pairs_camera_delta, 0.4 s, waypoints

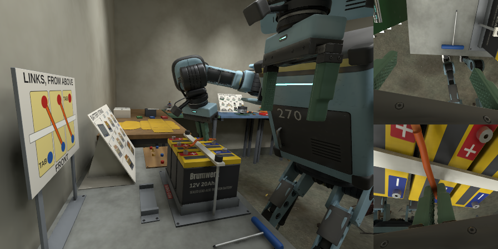R 60 42 608, 20 88 44, -75 -16 64, 7. L 168 -28 292, -4 98 19, -11 -19 98, 110. Base. Camera 352, 5 -98 -19

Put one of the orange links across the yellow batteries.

R: position x=+0 y=+5 z=+0 rotation rx=+0.0 ry=-0.6 rz=+0.4 grip=-7 | L: position x=+0 y=+0 z=+0 | base forward=+0 left=+0 turn_left=+0.0
